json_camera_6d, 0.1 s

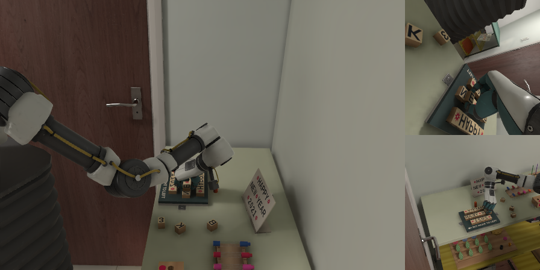R -56 180 1208, -3 60 80, -100 -2 -2, 12, tips 15 28 124, 15 65 125, 7 45 63, -10 43 56, -22 42 51. Base. Camera 1583, 2 -89 -46
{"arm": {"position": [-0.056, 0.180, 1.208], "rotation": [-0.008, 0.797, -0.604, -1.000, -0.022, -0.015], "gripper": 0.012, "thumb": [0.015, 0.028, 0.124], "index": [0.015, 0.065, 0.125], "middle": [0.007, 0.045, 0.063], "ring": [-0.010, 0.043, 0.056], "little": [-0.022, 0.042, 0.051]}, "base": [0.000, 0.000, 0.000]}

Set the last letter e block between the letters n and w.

{"arm": {"position": [-0.057, 0.185, 1.211], "rotation": [-0.008, 0.797, -0.603, -1.000, -0.021, -0.015], "gripper": 0.000, "thumb": [0.016, 0.041, 0.120], "index": [0.017, 0.052, 0.121], "middle": [0.007, 0.045, 0.063], "ring": [-0.010, 0.043, 0.056], "little": [-0.021, 0.041, 0.052]}, "base": [0.000, 0.000, 0.000]}
